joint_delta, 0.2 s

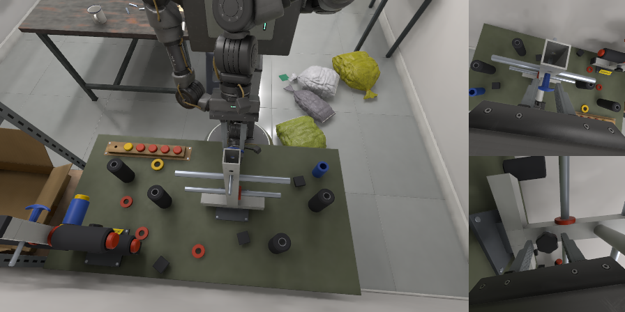R joints 14 -4 -72 76 70 -9 93, 535 5 114, 100 -1 0, 0 12 99, 55. L joints 127 -2 -112 106 -67 2 16, 541 5 399, 49 0 -87, 0 -100 0, 32. Torso joints 835. Base. Camera 824 27 884, -45 -3 -89, -7 100 0

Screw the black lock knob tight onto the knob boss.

R506503489502508486216500 L500500500501500500501500 B500500500
